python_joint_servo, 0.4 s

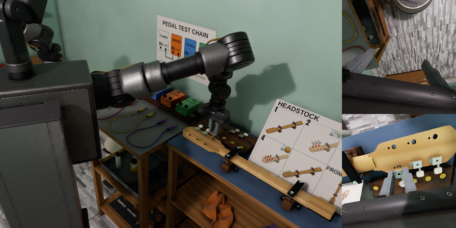R joints 40 120 -79 112 -50 8 152, 145 -674 109, 0 0 -100, 90 44 0, 20. L joints 129 -14 -128 98 -37 32 -156, 454 -52 211, 0 0 -100, 0 100 0, 110. Torso joints 777. Base. Camera -745 -138 829, 79 -30 -53, -33 -94 3
right.servo_j([0.701, 2.087, -1.387, 1.961, -0.873, 0.144, 2.658])
right.gripper.move(0.020)
left.servo_j([2.260, -0.248, -2.235, 1.710, -0.646, 0.556, -2.718])
left.gripper.move(0.110)
torso.move(0.777)
base.move(0.000, 0.000, 0.000)

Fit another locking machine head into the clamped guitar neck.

right.servo_j([0.707, 2.050, -1.443, 1.945, -0.830, 0.109, 2.656])
right.gripper.move(0.000)
left.servo_j([2.260, -0.247, -2.235, 1.712, -0.646, 0.555, -2.717])
